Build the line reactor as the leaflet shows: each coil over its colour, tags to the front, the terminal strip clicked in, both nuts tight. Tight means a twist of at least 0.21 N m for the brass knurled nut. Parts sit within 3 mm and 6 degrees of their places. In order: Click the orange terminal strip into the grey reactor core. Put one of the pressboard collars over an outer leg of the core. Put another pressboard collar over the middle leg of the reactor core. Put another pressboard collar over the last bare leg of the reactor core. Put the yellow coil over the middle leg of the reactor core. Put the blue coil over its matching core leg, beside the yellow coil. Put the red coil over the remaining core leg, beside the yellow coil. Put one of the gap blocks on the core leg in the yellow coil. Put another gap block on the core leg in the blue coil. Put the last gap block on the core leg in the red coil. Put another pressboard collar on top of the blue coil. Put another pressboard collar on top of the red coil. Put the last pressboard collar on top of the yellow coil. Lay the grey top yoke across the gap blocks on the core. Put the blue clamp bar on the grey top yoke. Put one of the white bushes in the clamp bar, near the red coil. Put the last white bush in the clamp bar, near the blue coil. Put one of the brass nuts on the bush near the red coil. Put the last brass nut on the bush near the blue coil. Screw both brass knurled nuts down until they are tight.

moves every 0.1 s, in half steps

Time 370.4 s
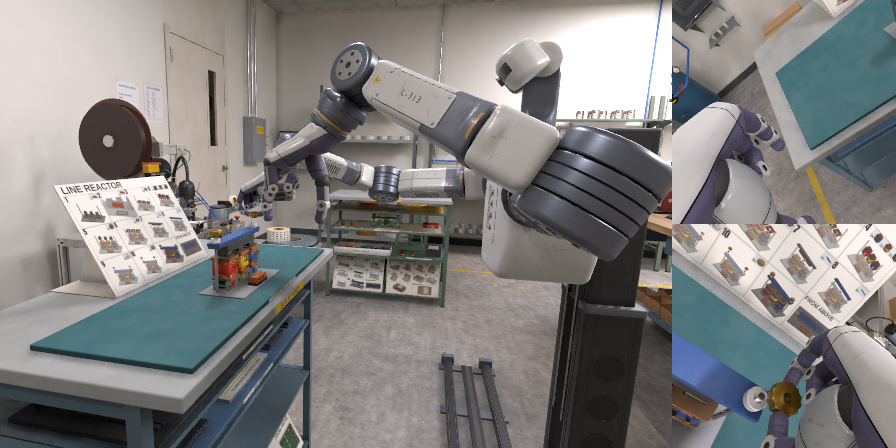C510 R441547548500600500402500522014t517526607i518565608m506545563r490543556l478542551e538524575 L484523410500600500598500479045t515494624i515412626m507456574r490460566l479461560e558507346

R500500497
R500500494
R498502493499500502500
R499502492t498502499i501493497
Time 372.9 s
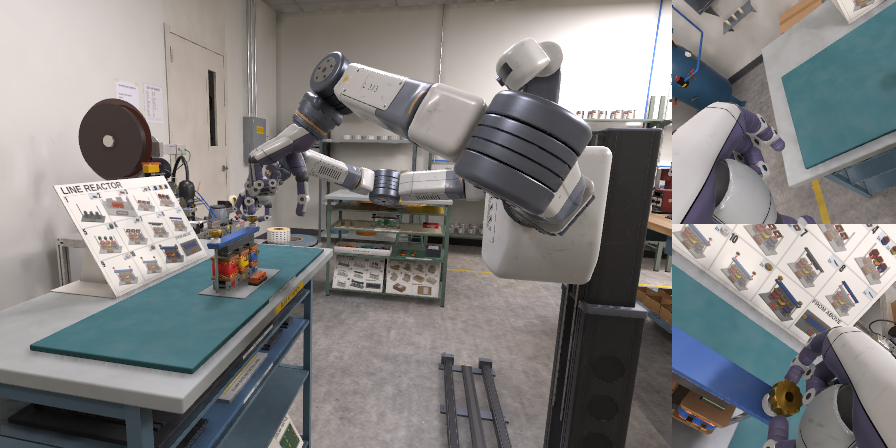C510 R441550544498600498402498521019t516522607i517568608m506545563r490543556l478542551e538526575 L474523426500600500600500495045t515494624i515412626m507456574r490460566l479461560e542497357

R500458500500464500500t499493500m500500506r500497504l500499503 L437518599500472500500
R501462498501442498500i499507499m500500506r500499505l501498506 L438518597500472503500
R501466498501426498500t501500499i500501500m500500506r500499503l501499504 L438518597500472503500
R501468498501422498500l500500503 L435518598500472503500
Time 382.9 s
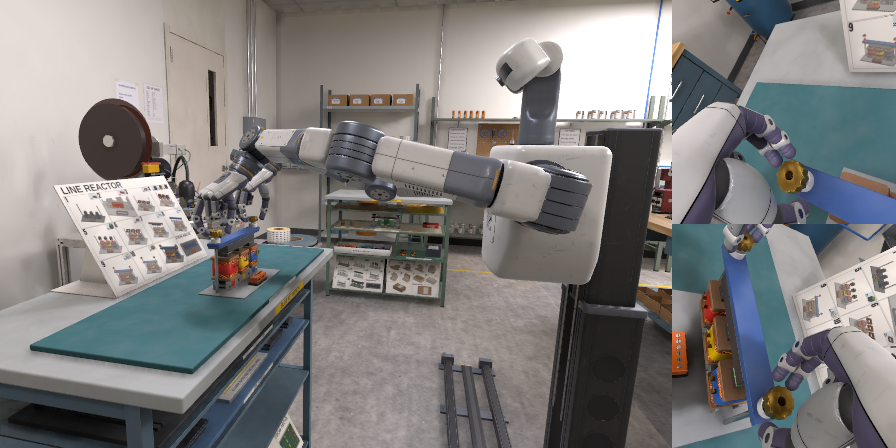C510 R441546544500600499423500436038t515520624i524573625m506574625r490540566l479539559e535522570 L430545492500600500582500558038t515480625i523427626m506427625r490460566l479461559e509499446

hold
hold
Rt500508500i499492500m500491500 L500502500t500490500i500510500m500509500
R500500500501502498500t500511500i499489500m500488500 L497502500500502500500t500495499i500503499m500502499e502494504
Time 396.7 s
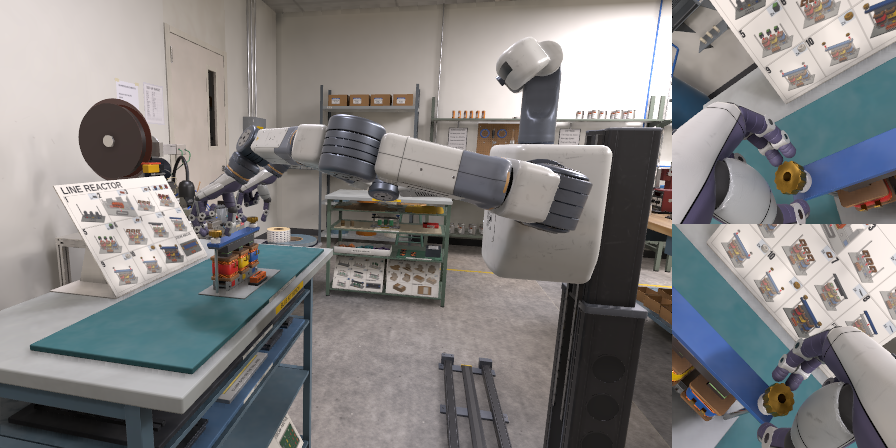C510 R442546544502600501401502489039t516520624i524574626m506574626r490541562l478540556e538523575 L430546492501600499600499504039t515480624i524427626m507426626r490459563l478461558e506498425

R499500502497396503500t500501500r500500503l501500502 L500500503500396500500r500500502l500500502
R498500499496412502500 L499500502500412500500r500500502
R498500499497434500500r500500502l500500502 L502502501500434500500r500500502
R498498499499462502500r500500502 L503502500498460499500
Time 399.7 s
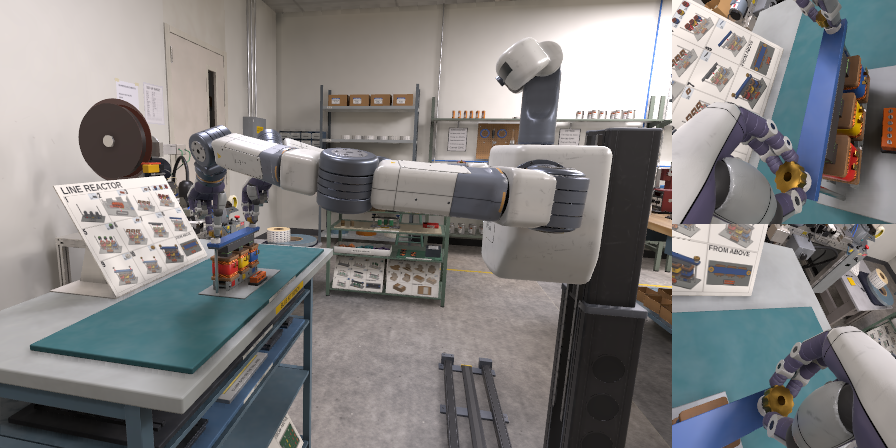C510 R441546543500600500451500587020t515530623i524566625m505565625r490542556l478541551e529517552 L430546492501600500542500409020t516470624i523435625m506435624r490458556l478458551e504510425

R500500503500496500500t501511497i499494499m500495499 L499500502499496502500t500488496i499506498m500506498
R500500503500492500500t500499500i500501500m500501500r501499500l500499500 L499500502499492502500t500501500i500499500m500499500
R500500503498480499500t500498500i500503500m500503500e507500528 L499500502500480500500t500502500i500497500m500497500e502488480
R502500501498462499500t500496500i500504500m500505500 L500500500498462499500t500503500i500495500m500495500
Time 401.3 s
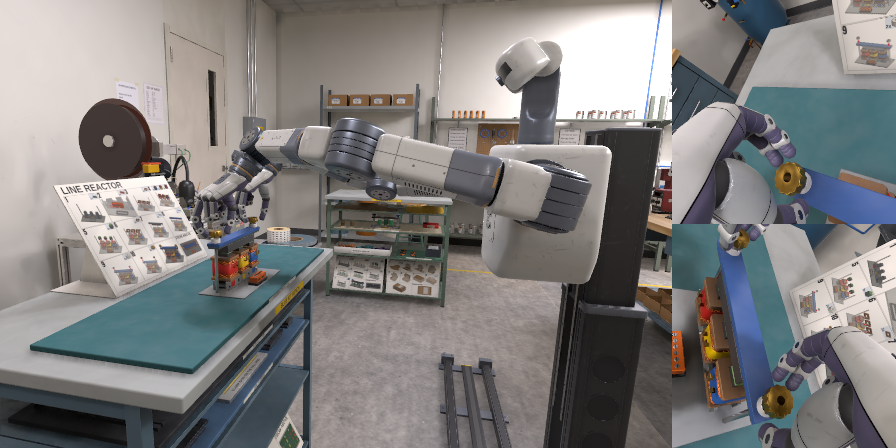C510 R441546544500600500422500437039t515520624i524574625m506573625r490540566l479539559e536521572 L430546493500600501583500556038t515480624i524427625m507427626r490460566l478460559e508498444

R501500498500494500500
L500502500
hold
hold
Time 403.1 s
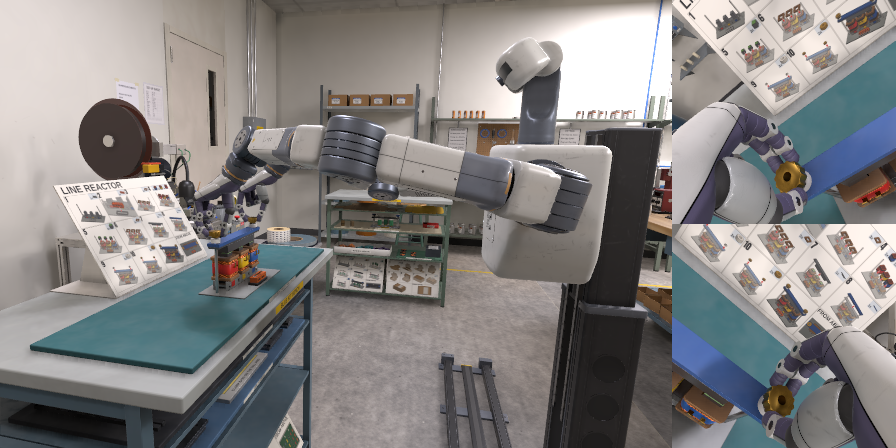C510 R441546543500600500402500522021t516530623i524566625m506566625r490540561l479540555e537522574 L430546492500600499596500471021t517470624i524435625m506435626r491460562l480461556e506499422

R498498499500602500500r500500497l500500498e471472442 L498500499501602498500t500473489i497516495m500516493r499500497l500500498
R499498502500600500500 L498500499501600498500t500474490i498516495r499500497l500500498
R500498500500592500500r500501498l500501498 L498498499502592501500i498515495m500515494l500500498
R500498500500578500500 L500500500502576501500i498514495r500499498l500499498
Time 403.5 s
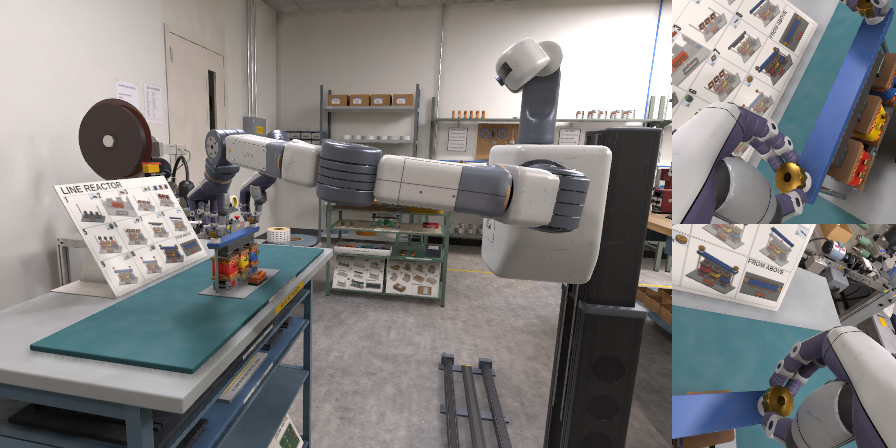C510 R441546543500600499434501575021t516530624i524565625m506566625r490541558l479540552e532518562 L430546492500600500560500420021t516471624i524435625m507435626r490460559l479461553e505507419

R500498500500556500500 L500500500502556501500t500474490r500499498
R502498501502530501500t502532486i497483494r500501499l500501499 L500500500500532500500t500475491i498513496m499514495l500499499
Lr500499499l500499499
R502498501501502498500
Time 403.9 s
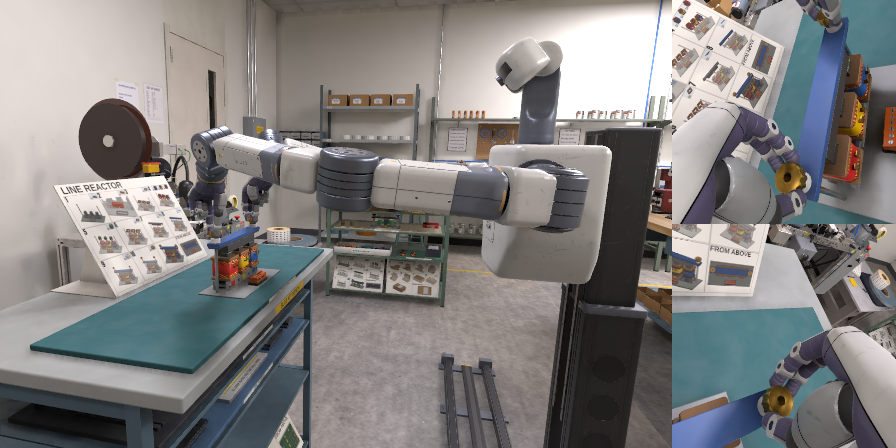C510 R441546543499600500450500587021t516530624i524565625m506566625r490542557l478541551e529516554 L430546492500600500543500410021t515471624i525436625m507435626r490459557l478459552e504510424

Rt502531486m499484493r499501499 Lr500499499l500499499
hold
Rt501527490i498486496m499486495 Lt500479493i498510497m499512495r500499499
R502498501500496500500t500512497i499494499m500494498 L500500500500498500500t500491498i499504499m499505498r500499500
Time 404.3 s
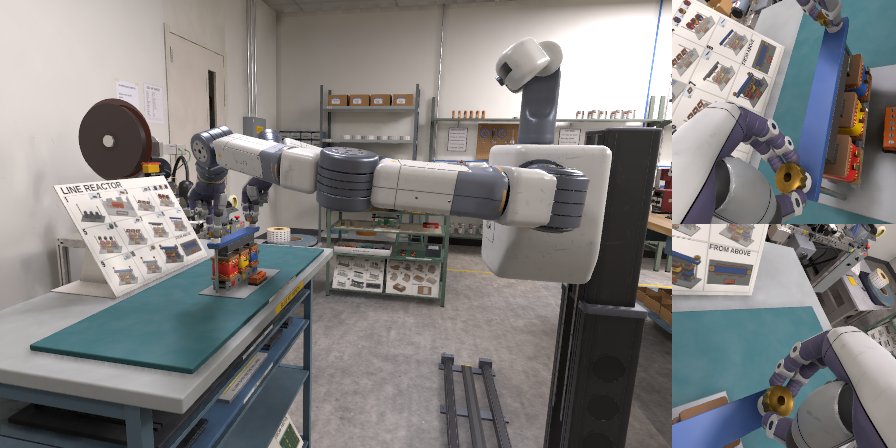C510 R441546543500600500450500587021t516530624i524566625m505566625r490542556l478542551e529516553 L430546492500600500543500410022t515472624i525435625m507435626r490458556l478459551e504510424

R502498501500492500500t500499500i500501500m501501500r501499500 L500500500500494500500t500501500i500499500m500499500r500501501
R502500501500480500500t500497500i500503500m501503500 L501500498500480500500t500502500i500497500m500497500r500501501
R502500501500462500500t499496500i500504500m501505500 L501500498500462500500t500504500i500495500m501495500e502484467
R502500501500438500500t499492500i499507500m500507500r500499502l500499503 L502498501500440500500t500508500i500492500m500492500r500500503l500501501
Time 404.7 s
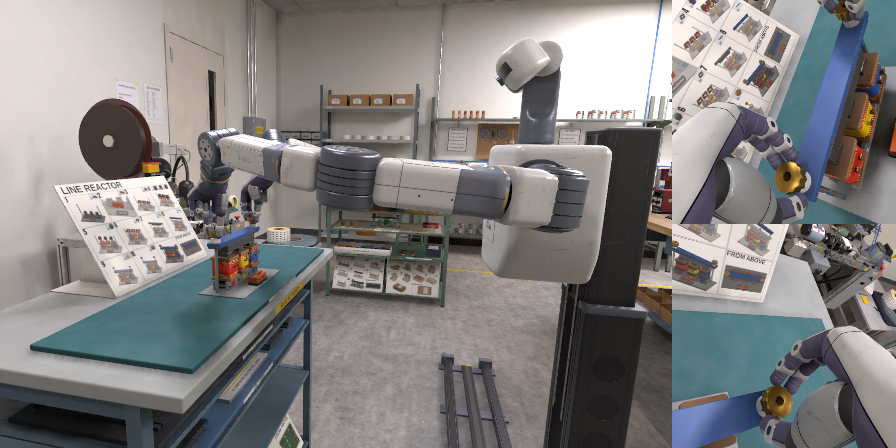C510 R441546544500600500437500577029t516526624i524570625m507570625r491541556l478542551e530517557 L430546492500600500558500418030t515475624i525431625m507430626r490459557l478459551e505509421

R502502501498420499500i499504500m500504500r500499506 L502498501500420500500t500506500i499494500m500494500r500501504l501502505
R502502501497408500500r499500505l501497504e533522580 L503498503500408500500t500503500i499497500m499498500r500501503l500501504
R502500501497400500500t500499500r500500503l501499504 L503500503500400500500m499501499r500501505l500501503
R500500500497396500500r500500502l500499504 L502500504500398500500l500500502e506454548
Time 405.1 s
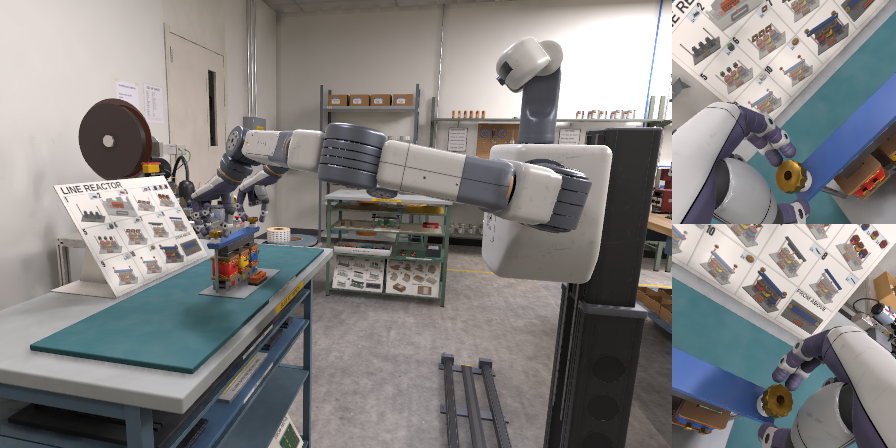C510 R441546544501600500404501527038t515520624i523573625m506573625r490541562l479539557e536521572 L430546492500600499594500466039t515480624i524426625m506427625r491460563l478461556e506501418

R500500500498396499500r500500502 L500500503500396500500r500499503
R499502502497396500500r500500502l500500502 L499498502500396500500r500500502l501500502
R499500502499394502500r500500502 L499500502500394500500
R500500500499406502500r500500502 L500500503500408500500l500500502e514502605
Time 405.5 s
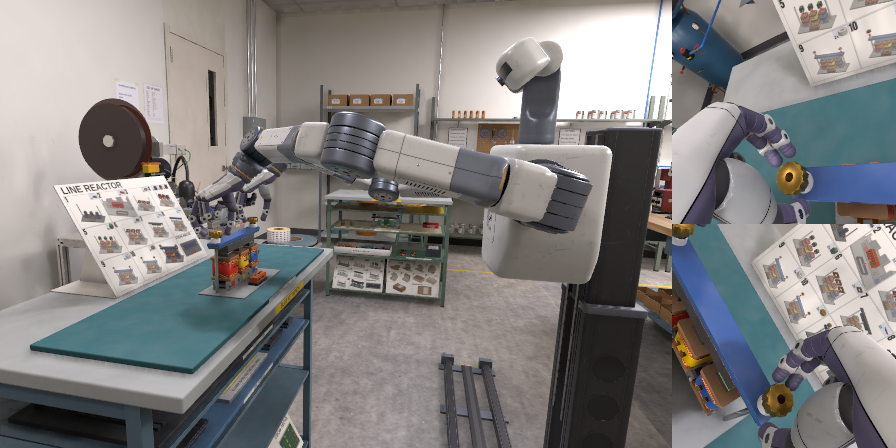C510 R441546544501600501408501460038t515520624i523573625m506573625r490540565l478539559e538523575 L430546492500600500594500533038t515480624i524426625m506427625r491460565l479461558e507497433

R498498499499426502500 L502500504500426500500l500500502
R500498500497454500500 L502498501500452500500
R500498497499478502500 L503500500
hold
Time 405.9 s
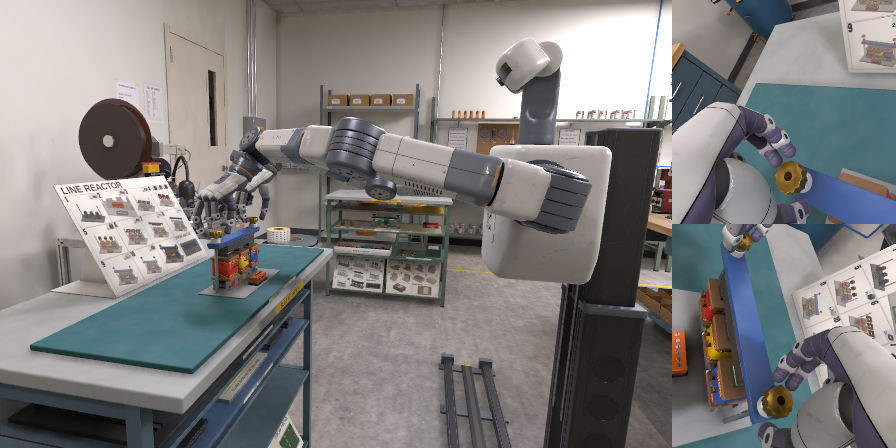C510 R441546544500600500423500436038t515520624i523573625m506573625r490540566l478539559e535521571 L430546492500600500581500558038t515480624i524426625m506427625r491460565l479461560e509498446

hold
hold
R500502503501500498500t500506500i500493500m500493500 Lt500493500i500507500m500507500
R500502503500502497500t500511500i500488500m500488500 L499502502t500488500i500512500m500511500
R502502501500506497500t500511500 L499502502498506499500t500496500i500502500m500501500
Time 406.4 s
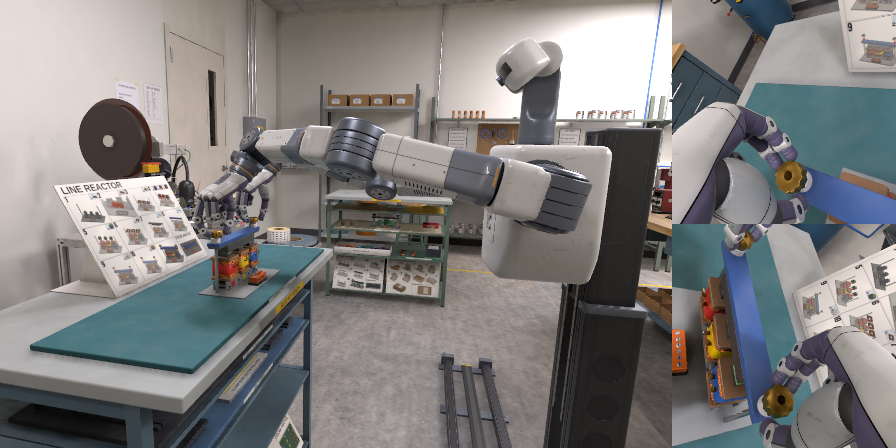C510 R441546544500600500423500436027t515526624i524568626m506568626r490540566l478539559e535521571 L430546492500600500582500558026t515474625i524432626m506433625r491460565l479461560e509498446

R502502501500516500500t500505499i499498499m500498499 L502502501498516499500t501487496i499506498m500505498r499499499l500500498
R503502503501548498500t502518493i498493496m499493495r500500497l501500498e516510530 L502502501500548500500t503473490i498512496m500511495r500500497
R503502503501582498500t504531487i498485494m499486492 L500500500500582500500t504465485i498518494m499516493r500500497l501500497
R500500500500604500500t504531487i498483494m499483492r500500497l501500497 L500498497501604498500t504468485r500500497e487494382
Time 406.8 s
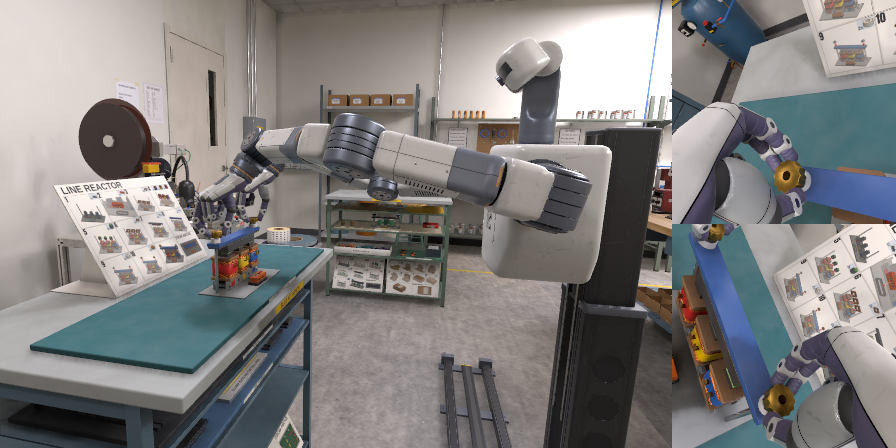C510 R442546544502600500408502460022t515530623i523567625m506567625r490540563l479539558e537522575 L430547492500600499594500533021t515470624i524433625m506434624r490460563l479461557e507497436

R498500499500612503500t504531487i498479494m499480492r500500497 L498500499501612498500t504466485i497521493m500517493r500500497l501499498
R499500502502610501500t504531486l501500498 L498498499503610500500r500500497l500500498
R500500503500608500500t504532486i497481494r500500497l500500498 L497498500502608501500t502466485r500500497l500500498e495532437
R500500503500604500500l500500498e471474445 L499500502502602501500
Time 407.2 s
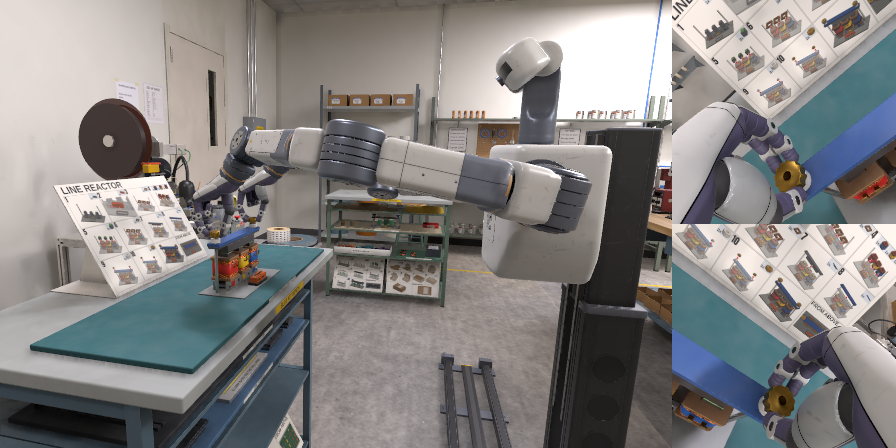C510 R441546543501600499405501530021t515530623i525565625m505566625r491540560l479539555e536521573 L430547492501600499593499462020t517470624i524434625m506435624r490460560l479460554e506501419

R500500503500600500500t504531487i497483494m500483493r500500497l500500498 L499500502500598500500t502467486i497518494m499515494r500499498l500499498
R500500503501592498500t503529488i497484494m500484493l500501498 L499500502500592500500t501469486i497517494l500499498
R500500503501578498500t503530487i497483494m500484493r499501498 L499500502500578500500t501470487m500514494r500499498l500499498
R503500503501556498500i497484494l500501499 L499500502502558501500t501470488i498516495m501513495r499499499
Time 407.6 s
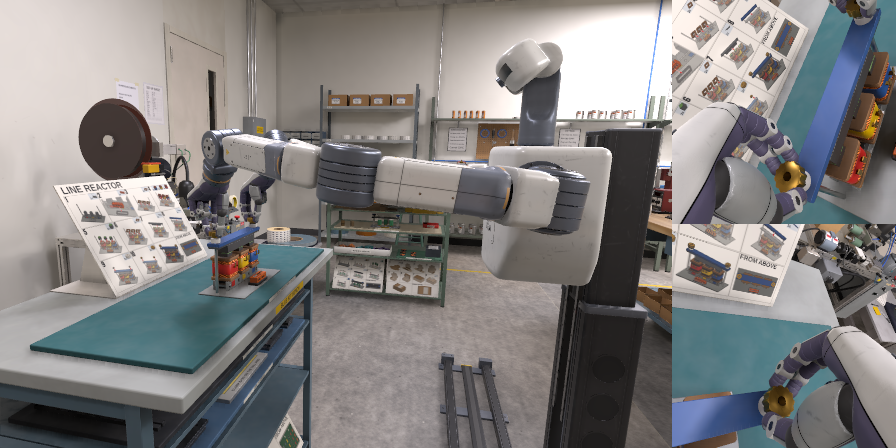C510 R441546543500600499439501579021t516530623i524565625m505566625r490541557l479540552e531517559 L430547492500600499555500417020t517470624i524434625m505436624r491459557l478459552e505508421

R503500503500530500500l500501499 L500500503502532501500t500471488m501512495r499499499l500499499
Rr500501499
R503500503500502500500 Lt500472489i497515495m500512495r500498499
Lt499472489i497514495
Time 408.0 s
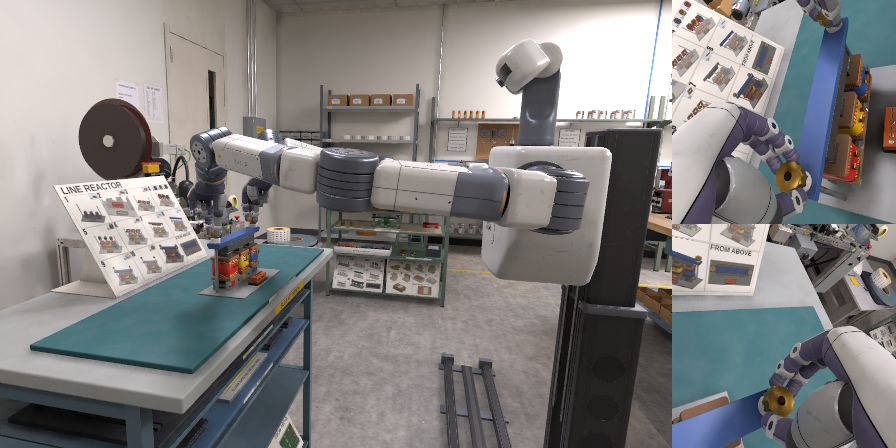C510 R441547543500600499450501587021t516530623i524565625m505566625r490542556l478541551e529516554 L430547492499600501543501410020t517470624i525435625m506436624r490458556l478458551e505510424

R502500501500500500500t502530487r500502499l500501499 L502500501500500500500t499473489m500511495
hold
hold
hold
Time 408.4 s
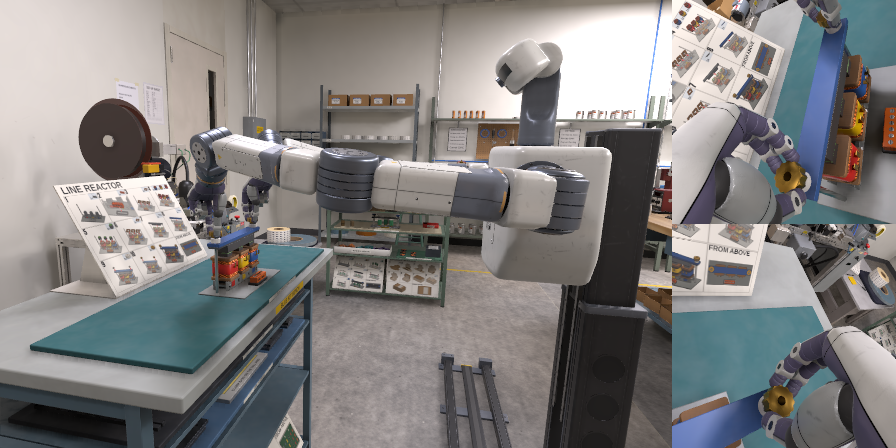C510 R441547543499600499451500587021t516530623i524565625m505566625r490543556l478542551e529516554 L430547492500600501543501410020t516471624i525435625m506435624r490457556l478458551e504510423

Rt501528489m500485494 Lt500474491i497513496
R502500504498496499500t500514496i499492498m500493498 L500500503497496500500t500487496i498506498m500505498
R502500504498490499500t500499500i500501500m499500500 L500500503497490500500t500501500i500499500m500499500
R503500503498474499500t500498500i500502500m500502500 L500500503497476500500t500502500i500498500m500498500
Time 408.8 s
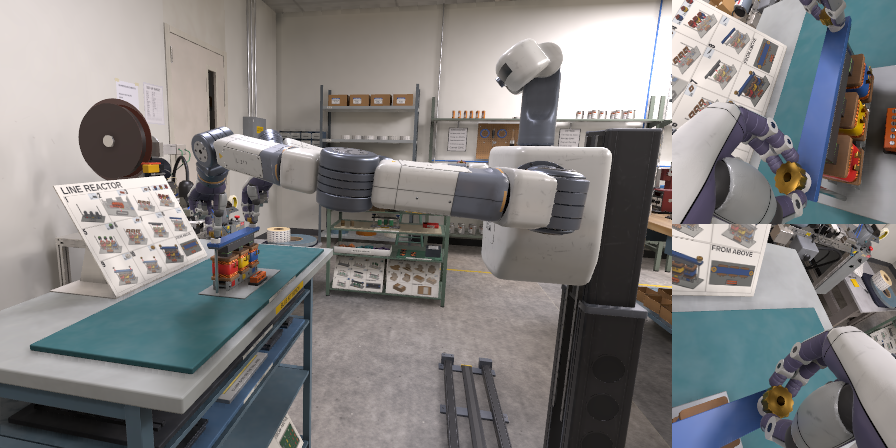C510 R441546544500600499448501585024t516527624i524567625m505566625r490543556l478542551e530516554 L430547492500600500546500411024t515473624i525433625m506434625r490457556l478458551e505510423

R503500503500456500500t500497500i500504500m500504500 L502500501498458499500t500503500i501496500m500496500
R502500501500432500500t499493500i500507500m501508500r500498502l500499502 L502500501498434499500t500507500i500493500m500492500r500502502l500501502
R502500501498412499500t499493500i499507500m501505500r500499504l500499503 L502500501500414500500t500507500i499495500m500494500r500501504l501502503
R502502501498400499500t499496500i500503500r500498507l501498506 L502500501500404500500t500505500r500503505l501502505e508448497
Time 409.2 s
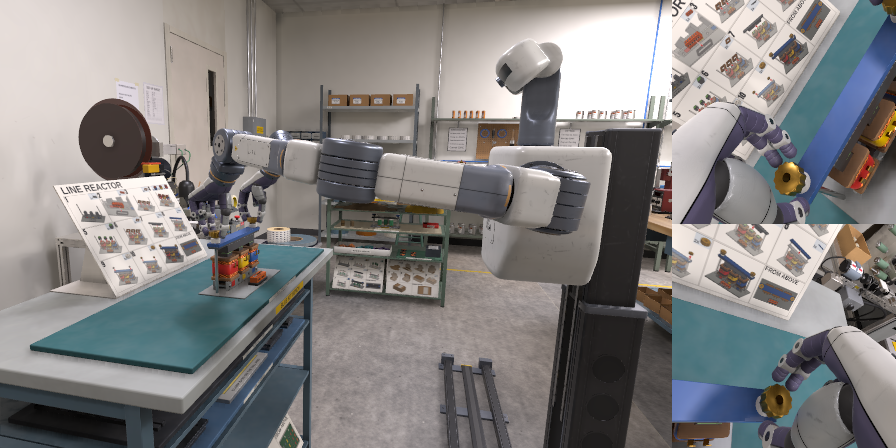C510 R441546544501600500416501554038t516521624i524574625m506573625r490542559l478541553e533519566 L430547492500600499580499440038t515480624i524427625m506427625r490459559l478460554e505506418

R502500501497396500500l501499503 L502498501502398501500t500501500r500501506l500500504
R500502500497394500500i500499500r500500504e526512552 L502498501500396500500l500500503
R500500500497394500500r500500502l500500502 L500500503500396500500r500499503
R498498499499394502500r500500502 L499500502500394500500r500500502l500500502
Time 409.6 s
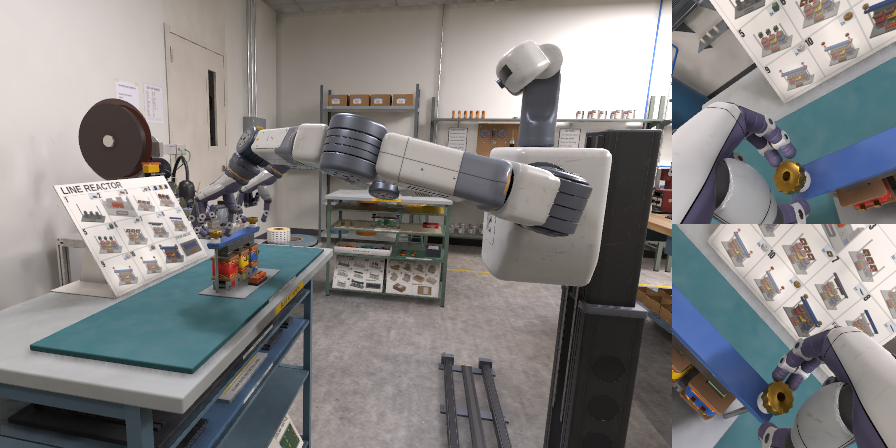C510 R442547544502600500401502488038t515520624i524573625m506573625r490541564l478540557e538522576 L430547492500600500600500504038t515480624i524427625m506427625r490459564l478460557e507498425

R498498499497396503500 L499500502500396500500r500500502
R498498499497412503500r500500502l500500502 L502500501498412499500l500500501
R500500500497434500500r500499501 L503502503498432499500e517506592
R500498500500460500500 L502502501498460499500
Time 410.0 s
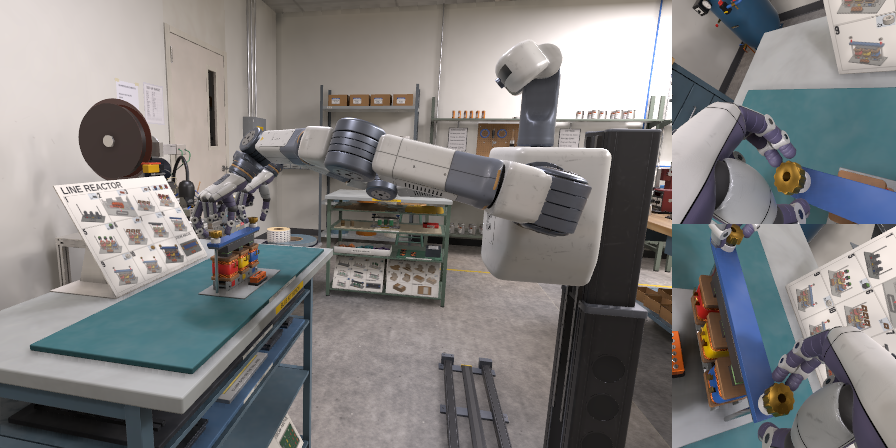C510 R442547544501600500421501439038t515520624i524573625m506573625r490540566l478540559e536521573 L430547493500600500584500555038t515480624i524427625m506427625r490460566l478460559e508498443

Rl501499501 Ll501501501
L501500498
hold
hold
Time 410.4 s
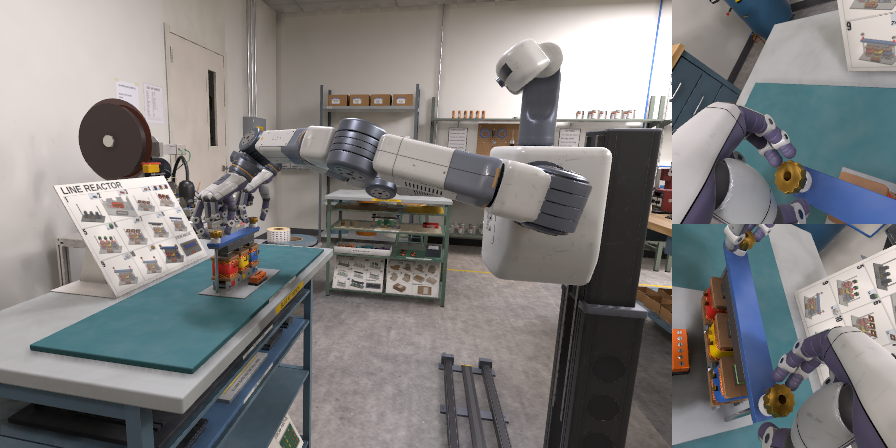C510 R442546544501600501423501436038t515520624i524573625m506573625r490540566l479539560e535520571 L430546493500600500582500557038t515480624i524427625m506427625r490460566l479461560e509498447

R498502499499500502500t500510500i500489500m500490500 Lt500490500i500510500m500509500
R497500497499502502500t500511500i500488500m500488500 L501498498t500489500i500511500m500511500
R497500497499506502500t500510501i500494500m500495500 L501498498502506501500t500495500i500504500m500504500
R500500500500516500500t500500499i499498499m500498499 L503500500502516501500t501494498i499502499m500501499r500500499l500500499
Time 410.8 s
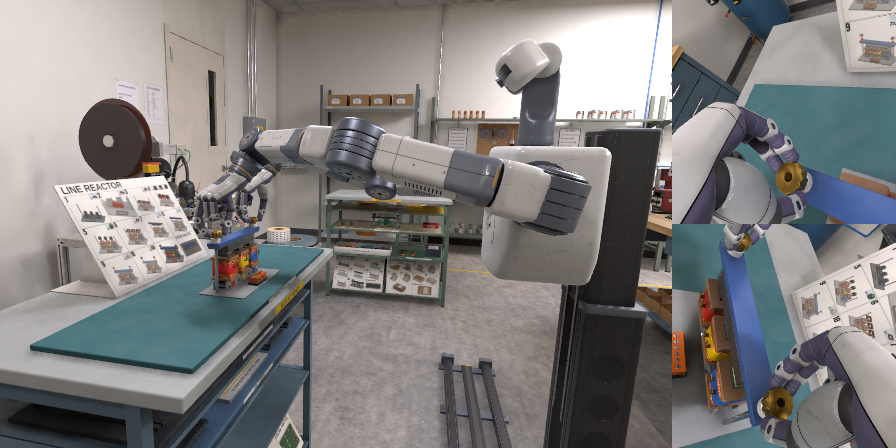C510 R441546544500600500422500438024t515527625i524565626m506567626r490540566l479539560e535521571 L430546492500600500583500555025t515473624i524433626m506433625r490460566l479461560e509498446

R502502501500546500500t501516494i499493497m500493496r500501498l500501498 L502500501500546500500t502480493i498509497m500507496r500500497l500500497
R500502500500578500500t503528488i498486495m499486493r500500497l500500497e516526527 L500500500500578500500t503468486i497517494m500515493
R500500500500602500500t504534486i498483494m499482492r500500497l501500497 L498498499500602500500t503469486i498518493r500500497l501500497
R500500500500612500500t504533486i497483494r500500497l501500497 L500498497500610500500t503467485i498520493m499518493r500500497
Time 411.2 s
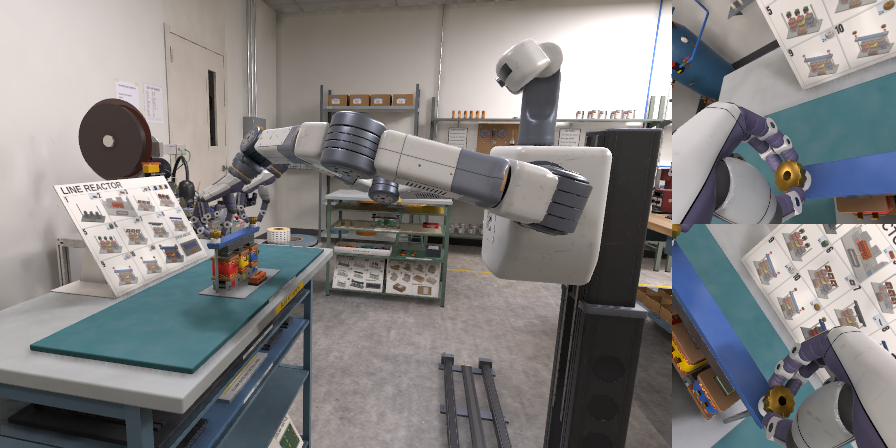C510 R441547544500600500401500484020t515530623i525564625m506566625r490540563l479539557e538524575 L430547492500600499600500508020t516469623i524434625m506434624r490460562l479461556e507497431

R498500499500612500500t504534485i497481493m499481492r500500497 L498498499500610500500i497520493r500500497l501499498
R498500499500608500500r500500497l500500498 L500498500503608500500r500500497l500499498e493534435
R500500500502604501500t505533485r500500497l500500498 L497498500503602500500r500500497l500500498
R500498500502600501500t506532486i496484494m500483493l500500498e467470431 L497498500503600500500m501516493l500500498
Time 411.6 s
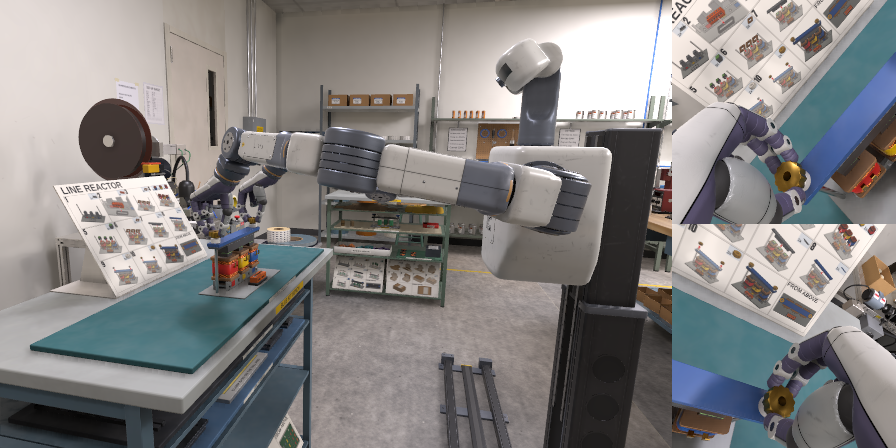C510 R441547543500600500414500551019t514530623i526563625m505565625r491540559l479539554e535523569 L430546492501600500582499442020t516470623i524435625m505435624r490460559l479460553e506503418

R500498500500594500500t505530488i496485495m500484494r499501498l500501498 L497500500502592501500r500499498l500499498
R499498502500580500500t505529488 L499500502502580501500t502468486i498518494m500515494
R500500500501560498500t505528489i496485495m500485494r500501498l500501499 L500500503500560500500
R500500500501532498500t505527490i496486495m500486494r500501499l500501499 L500500503500534500500t502469487i497517494m500514494r499499499l500499499
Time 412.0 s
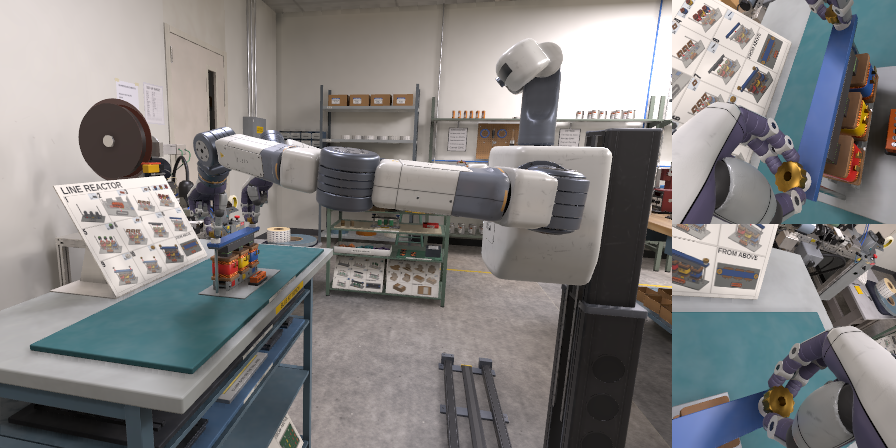C510 R441547543500600500448500586020t515530624i524564625m505565625r490541557l479541552e530518555 L430546492500600500545500411020t516470624i525435625m505435624r490459557l479459552e505509422

Rt505526490i497486495 Lt502470487
Rt504525491m500487495r500501499l500501499 Lt502471488i497515495m500513495r500499499
R500500500500500500500r500501499 Lr500499499
Rt503522492i498487496m500489495 Lt501474490i498514495m500511495
R500500500500498500500t501510497i499494498m500495498 L502500501500498500500t500488496i499506498m501505498
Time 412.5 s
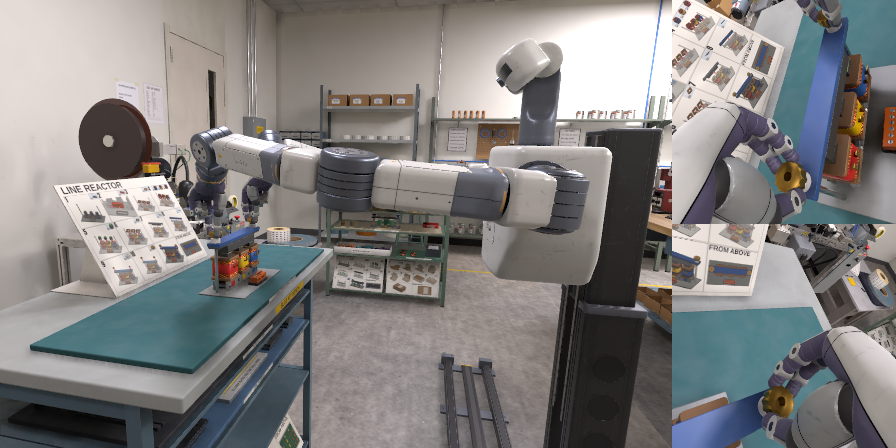C510 R441547543500600500450500587020t515529624i525564625m505565625r490542556l478542551e529517553 L430546492500600500543500410020t515470624i525435625m505435625r490458556l478458551e504510424

R500500500500494500500t500499500i500501500m500501500r500499501 L502500501500494500500t500501500i500499500m501500500r500501500
R500500500500482500500t500498500i499503500m500502500 L502500501498482499500t500502500i500497500m500498500
R500500500500464500500t500496500i500505500m500504500 L502500501498464499500t500504500i500496500m500496500
R502500501500442500500t500492500i499508500m500508500r500499502l501498502e520516568 L502500501500442500500t501508500i499492500m500492500r500500503l500501501e502470467
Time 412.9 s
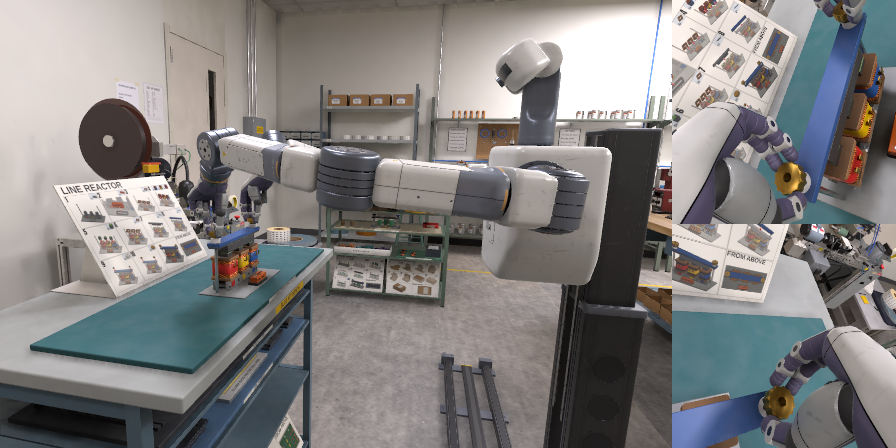C510 R441547543500600500437500578029t515525624i524569625m505569625r490541557l478542551e530518557 L430546492500600500557500418028t515475624i525431625m506431625r490459556l478458551e505509421

R503500503498422499500m501507500r500501504l500499502 L500498500500422500500t500508500i499495500m500492500r500501503l500502505
R503500503498408499500t500496501i499503500m501503500r500499505l500498505 L502498501500408500500t500504500m500497500r500501507l500501504
R503500503497400500500 L502500501500400500500
R502500501497398500500r500500502 L500500503500398500500r500500504l500500502
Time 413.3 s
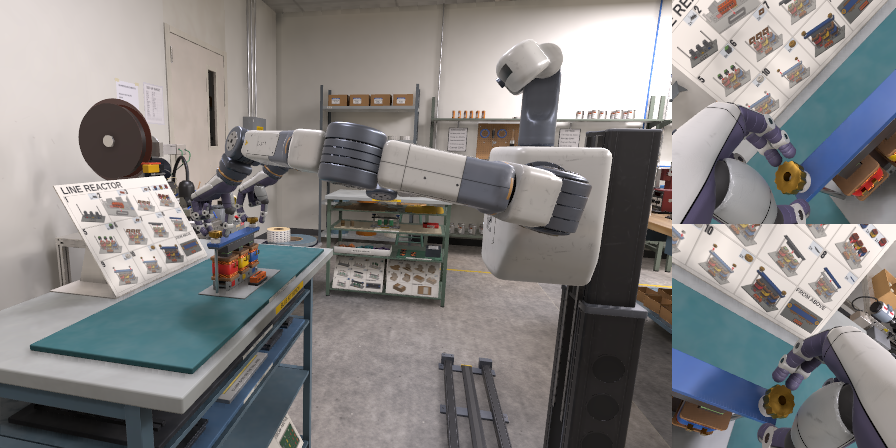C510 R441547543500600500404500529039t515520625i523573625m506574625r490540562l478539556e535522571 L430546492500600500593500464039t515480624i524427625m506426625r490460563l478460555e506501419

R500500503497396500500t500501500r500500502l501500502e521514540 L499500502500396500500r500500502
R499500502499396502500 L500500503500396500500r500500502
R499500504499394502500r500500502l500500502 L502500501500394500500t500500501l501500502
R499500502499404502500r500500502l500500502 L502500501500404500500e512500607
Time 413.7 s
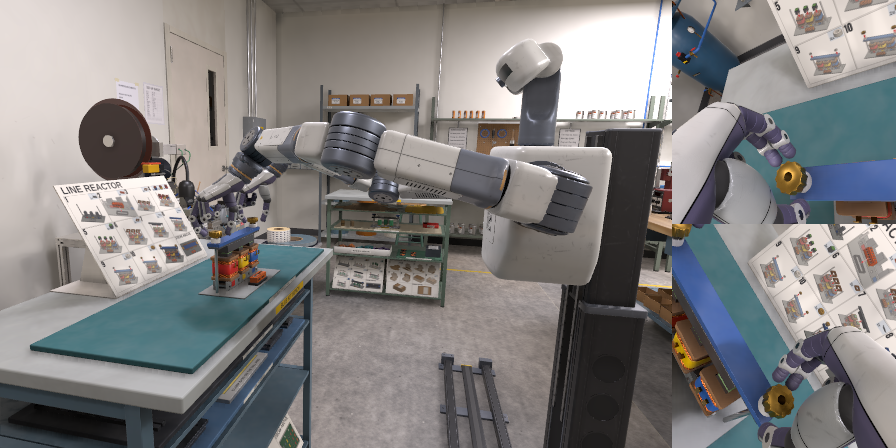C510 R441547544500600500408500462038t515520625i523573625m506574625r491540564l479539558e538524575 L430546492500600501595500531039t515480624i524427625m506427625r490460566l478460558e507497432

R497500500497424500500 L502500501498422499500
R498500499499450502500 L500500500498448499500t500499500l500501501
R501498498 L503502500
R501500498500492500500
